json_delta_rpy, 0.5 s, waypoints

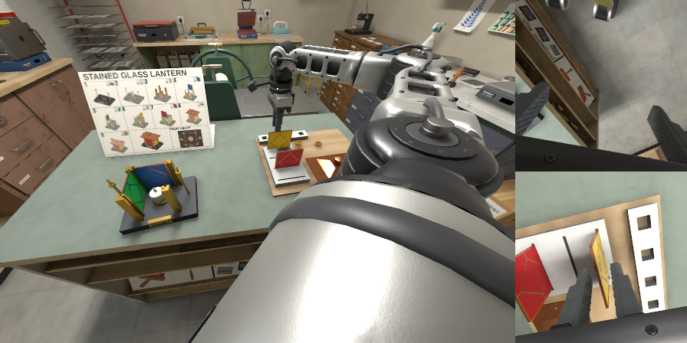R 358 -533 131, 0 0 -100, 75 -67 0, 22. L 237 149 300, 0 0 -100, 0 100 0, 110. Base. Head -53 47. Camera 88 -64 461, 41 -55 -73, -80 -60 0

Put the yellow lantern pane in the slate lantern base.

{"right": {"position": {"x": -0.2, "y": 1.7, "z": -30.3}}, "left": {"position": {"x": 0.0, "y": -0.1, "z": 0.0}}, "head": {"pan": 0.1, "tilt": 0.0}}
